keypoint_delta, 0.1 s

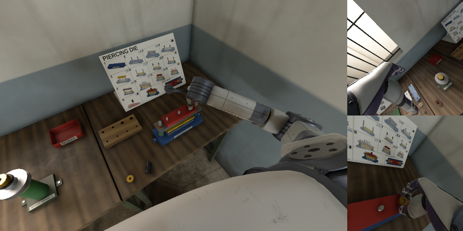R 77 525 455, -2 100 2, 12 -2 99, 21, tips 15 27 124, 24 63 125, 6 63 125, -10 42 56, -22 42 51. L -595 135 -3, 0 100 0, 41 0 -91, 96, tips 15 12 123, 21 -106 124, 4 -106 125, -13 -107 122, -28 -104 102. Base. Head -24 53. Camera 1514, 0 80 60, 100 0 0

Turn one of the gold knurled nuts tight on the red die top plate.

R501499499504500495496500505t500499500i499502500m500501500r500500500l501499501 L500500500 B500500500
